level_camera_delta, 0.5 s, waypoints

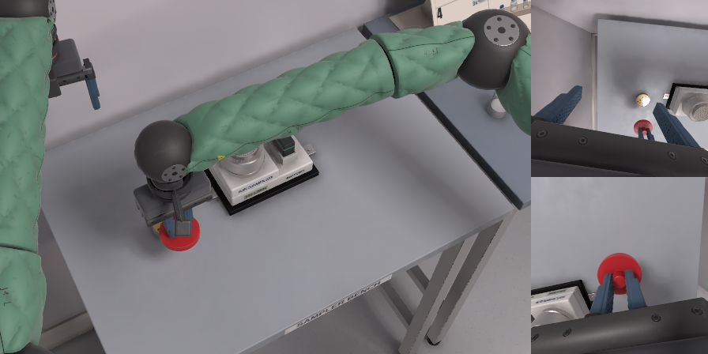R -132 1023 601, 0 100 0, -87 0 -48, 18. L -319 873 721, 0 100 0, 93 0 36, 110. Camera 1135, 1 83 56, 100 -1 0

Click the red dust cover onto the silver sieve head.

R571452617500500500482 L500500500
